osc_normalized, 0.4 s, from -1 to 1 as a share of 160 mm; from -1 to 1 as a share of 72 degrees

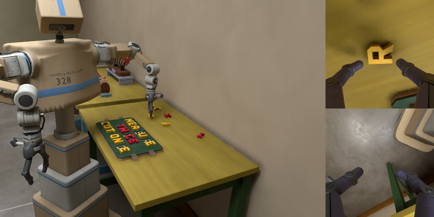R 320 -385 102, 0 0 -100, -33 94 0, 59, tips 0 -38 146, 0 37 146. L 191 558 19, 0 -1 -100, 66 -75 0, 59, tips 0 38 146, 0 -38 146. Base. Camera 1115 -857 701, -47 81 -36, 85 52 5

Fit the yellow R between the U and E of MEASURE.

[0.000, 0.000, 0.000, 0.000, 0.000, 0.000, 0.06, 0.000, 0.000, 0.000, 0.000, 0.000, 0.000, -0.001, -0.006, -0.012, 0.000, 0.000, 0.000, 0.06, 0.000, 0.000, 0.000, 0.000, 0.000, 0.000, 0.000, 0.000, 0.000]
